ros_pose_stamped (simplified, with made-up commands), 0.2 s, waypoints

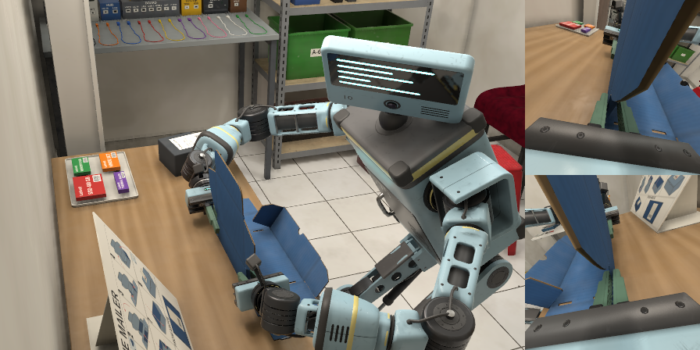R 582 -28 40, -3 95 -31, 100 3 -3, 5. L 572 168 37, 0 -94 -34, -100 -2 4, 18. Base. Camera 915 1154 917, -30 -81 -51, -94 33 3
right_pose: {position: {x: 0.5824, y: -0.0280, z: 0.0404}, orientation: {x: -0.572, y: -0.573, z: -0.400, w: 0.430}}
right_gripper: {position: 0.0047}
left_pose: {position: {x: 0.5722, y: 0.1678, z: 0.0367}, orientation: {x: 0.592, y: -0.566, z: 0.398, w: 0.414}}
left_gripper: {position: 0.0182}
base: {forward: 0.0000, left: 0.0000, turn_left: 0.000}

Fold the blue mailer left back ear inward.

right_pose: {position: {x: 0.5832, y: -0.0273, z: 0.0396}, orientation: {x: -0.574, y: -0.572, z: -0.401, w: 0.428}}
right_gripper: {position: 0.0000}
left_pose: {position: {x: 0.5753, y: 0.1639, z: 0.0355}, orientation: {x: 0.590, y: -0.564, z: 0.400, w: 0.416}}
left_gripper: {position: 0.0000}
base: {forward: -0.0001, left: 0.0004, turn_left: 0.000}
